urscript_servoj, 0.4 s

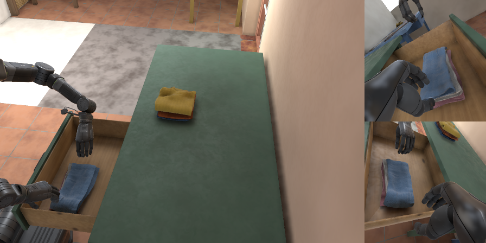R joints 31 47 -31 121 67 -75 -6, 394 -154 842, -7 5 -100, 58 82 0, 43, tips 15 18 125, 21 76 125, 4 75 125, -12 75 122, -27 78 110. L joints 29 54 -45 95 107 -54 -65, 393 190 732, -6 -29 -96, -25 93 -27, 32, tips 15 -23 124, 21 -70 126, 4 -70 125, -12 -71 121, -28 -73 109. Torso joints 256. Base. Camera 967 -752 1878, -7 73 -68, 99 12 2
servoj([0.5474, 0.8151, -0.5406, 2.1166, 1.1715, -1.3161, -0.0970]) # right
rq_move(142) # right
set_thumb([0.015, 0.018, 0.125]) # right
set_index([0.021, 0.076, 0.125]) # right
set_middle([0.004, 0.075, 0.125]) # right
set_ring([-0.012, 0.075, 0.122]) # right
set_little([-0.027, 0.078, 0.110]) # right
servoj([0.5011, 0.9435, -0.7881, 1.6664, 1.8688, -0.9485, -1.1376]) # left
rq_move(170) # left
set_thumb([0.015, -0.023, 0.124]) # left
set_index([0.021, -0.070, 0.126]) # left
set_middle([0.004, -0.070, 0.125]) # left
set_ring([-0.012, -0.071, 0.121]) # left
set_little([-0.028, -0.073, 0.109]) # left
set_torso([0.256])
set_base([0.000, 0.000, 0.0000])

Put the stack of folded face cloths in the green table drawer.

servoj([0.5465, 0.8149, -0.5410, 2.1158, 1.1712, -1.3152, -0.0978]) # right
rq_move(144) # right
set_little([-0.028, 0.077, 0.109]) # right
servoj([0.5126, 0.8838, -0.8181, 1.5786, 1.9112, -0.9910, -1.2774]) # left
set_middle([0.004, -0.070, 0.126]) # left
set_base([0.000, 0.000, -0.0001])
